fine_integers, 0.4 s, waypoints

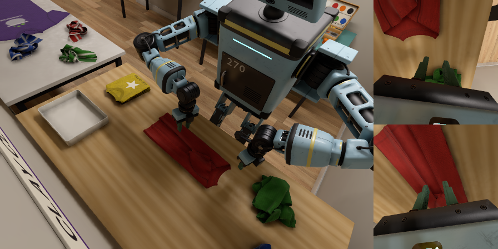R 373 -83 106, 3 3 -100, -97 26 -2, 33. L 328 230 109, -3 -3 -100, -96 27 2, 33. Base. Camera 831 268 844, -51 -37 -78, -68 73 10
37333,-8327,10595,-18865,24600,13,3306,32842,23017,10856,18770,-24665,40,3336,0,0,0

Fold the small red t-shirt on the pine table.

36056,-1650,10027,-12684,27430,81,3306,37515,21537,10382,12663,-27910,163,3336,-6,-15,0
